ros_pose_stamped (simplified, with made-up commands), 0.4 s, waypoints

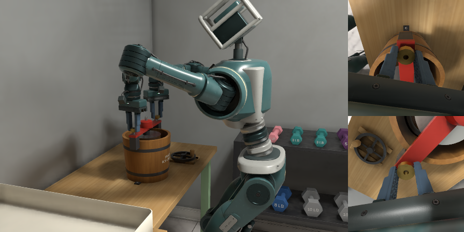R 413 -89 247, -1 0 -100, 61 79 0, 28. L 414 152 247, -1 0 -100, 97 -25 -1, 28. Base. Camera -225 1428 634, 33 -91 -23, -94 -34 -1
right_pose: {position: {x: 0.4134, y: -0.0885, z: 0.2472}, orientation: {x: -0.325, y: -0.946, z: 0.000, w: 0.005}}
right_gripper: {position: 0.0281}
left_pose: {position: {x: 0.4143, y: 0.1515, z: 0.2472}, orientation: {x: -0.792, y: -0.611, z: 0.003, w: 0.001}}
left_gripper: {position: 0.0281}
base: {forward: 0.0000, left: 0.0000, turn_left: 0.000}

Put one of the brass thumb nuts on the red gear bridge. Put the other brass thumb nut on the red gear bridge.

right_pose: {position: {x: 0.4144, y: -0.0887, z: 0.2429}, orientation: {x: 0.058, y: -0.998, z: -0.002, w: 0.004}}
right_gripper: {position: 0.0000}
left_pose: {position: {x: 0.4139, y: 0.1509, z: 0.2438}, orientation: {x: -0.656, y: -0.755, z: 0.001, w: 0.003}}
left_gripper: {position: 0.0001}
base: {forward: 0.0001, left: 0.0000, turn_left: 0.000}
